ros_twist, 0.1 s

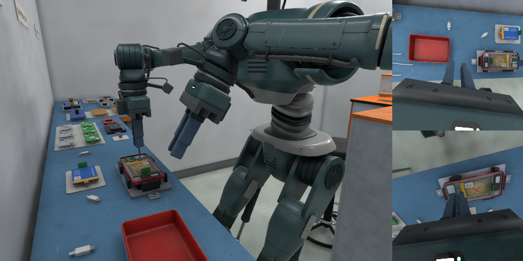R 450 -4 81, -1 -1 -100, -1 100 -1, 9. L 437 233 135, 49 -11 -87, -20 -98 1, 16. Base. Camera 592 629 290, -42 -86 -28, -90 44 -2

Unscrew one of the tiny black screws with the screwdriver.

right_twist: {linear: {x: 0.000, y: 0.000, z: 0.000}, angular: {x: 0.02, y: 0.02, z: 1.96}}
right_gripper: {position: 0.000}
left_twist: {linear: {x: 0.000, y: 0.000, z: 0.000}, angular: {x: 0.00, y: 0.00, z: 0.00}}
left_gripper: {position: 0.016}
cmd_vel: {linear: {x: 0.000, y: 0.000}, angular: {z: 0.00}}
